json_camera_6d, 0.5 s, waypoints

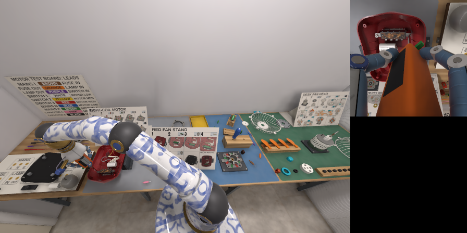R -463 238 608, -1 71 70, -89 -33 32, 41, tips 0 -26 146, 24 13 146, -29 15 146. Base. Head -15 45. Camera 1613, 0 -71 -71
{"arm": {"position": [-0.463, 0.238, 0.608], "rotation": [-0.458, 0.623, -0.634, -0.889, -0.325, 0.322], "gripper": 0.041, "thumb": [0.000, -0.026, 0.146], "index": [0.024, 0.013, 0.146], "middle": [-0.029, 0.015, 0.146]}, "base": [0.000, 0.000, 0.000], "head": [-0.263, 0.787]}

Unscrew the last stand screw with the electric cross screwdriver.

{"arm": {"position": [-0.463, 0.237, 0.607], "rotation": [-0.457, 0.625, -0.634, -0.890, -0.320, 0.325], "gripper": 0.026, "thumb": [0.000, -0.008, 0.139], "index": [-0.001, -0.001, 0.133], "middle": [-0.003, 0.001, 0.134]}, "base": [0.000, 0.000, 0.000], "head": [-0.260, 0.786]}
